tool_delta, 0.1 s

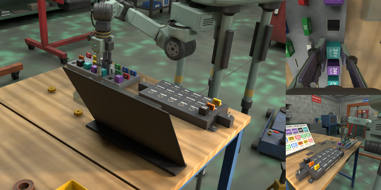R -137 581 1311, 0 100 0, -63 0 -78, 27. Base. Camera 1487, 3 47 88, 100 -5 0

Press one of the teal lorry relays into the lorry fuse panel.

R500500500500500500473 B500500500
